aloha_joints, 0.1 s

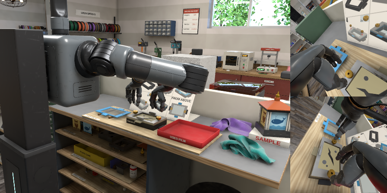R joints 44 70 -54 100 -75 53 133, 503 -136 118, -1 1 -100, 30 95 0, 46, tips 17 16 123, 26 78 124, 6 78 125, -13 40 66. L joints 85 29 -82 86 -113 109 -38, 498 19 118, 0 0 -100, -34 -94 0, 45, tips 17 -16 124, 26 -78 125, 6 -78 124, -13 -40 67. Torso joints 711. Base. Camera -473 -838 473, 75 61 -24, 63 -77 2
[1.476, 0.498, -1.439, 1.494, -1.977, 1.910, -0.665, 0.47, 0.017, -0.016, 0.124, 0.026, -0.078, 0.125, 0.006, -0.078, 0.124, -0.013, -0.040, 0.067, 0.775, 1.226, -0.938, 1.737, -1.308, 0.922, 2.330, 0.48, 0.017, 0.016, 0.123, 0.026, 0.078, 0.124, 0.006, 0.078, 0.125, -0.013, 0.040, 0.066, 0.711, 0.000, 0.000, 0.000]

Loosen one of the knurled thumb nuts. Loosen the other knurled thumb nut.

[1.473, 0.497, -1.441, 1.490, -1.980, 1.905, -0.668, 0.45, 0.017, -0.018, 0.124, 0.026, -0.077, 0.125, 0.006, -0.078, 0.124, -0.013, -0.040, 0.067, 0.773, 1.220, -0.940, 1.729, -1.309, 0.920, 2.321, 0.46, 0.017, 0.017, 0.123, 0.026, 0.078, 0.124, 0.006, 0.077, 0.125, -0.013, 0.040, 0.066, 0.711, 0.000, 0.000, 0.000]
